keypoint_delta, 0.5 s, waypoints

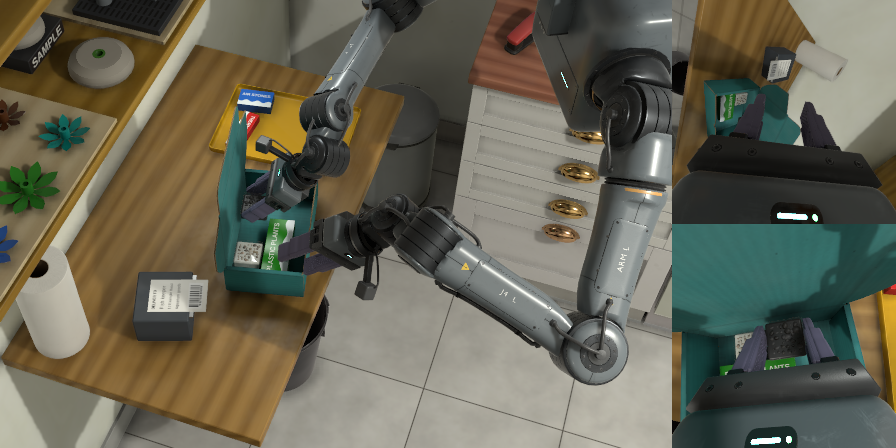R -140 1541 1242, -67 74 7, 10 -1 99, 51. L -45 1347 970, -75 64 14, -66 -75 -10, 51. Base. Camera 1620, 1 79 61, 100 -1 0

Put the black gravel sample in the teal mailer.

R495554501500500504498500495 L500500500501500501501500501 B500500500
